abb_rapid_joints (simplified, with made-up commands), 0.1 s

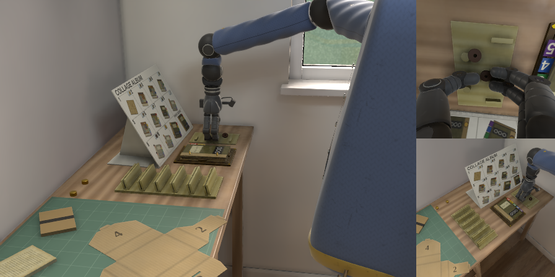R joints 97 54 -117 72 -71 9 -3, 841 -619 7, 0 -1 -100, -38 93 -1, 18, tips 0 -23 158, 15 18 160, -15 18 160. Torso joints 671. Base. Camera -86 861 654, 51 -79 -35, -85 -53 -2
MoveAbsJ [96.6,53.7,-116.5,71.6,-70.7,9.4,-3.4], v10, fine, tool0;
g_MoveTo 18.2;
Set_thumb [0.0,-22.8,158.5];
Set_index [15.2,18.2,160.1];
Set_middle [-15.2,17.7,160.0];
Set_torso [670.6];
Set_base [0.0,0.0,0.0];

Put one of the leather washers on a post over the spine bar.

g_MoveTo 10.5;
Set_thumb [0.0,-18.8,158.5];
Set_index [15.2,13.2,160.1];
Set_middle [-15.2,12.7,160.0];
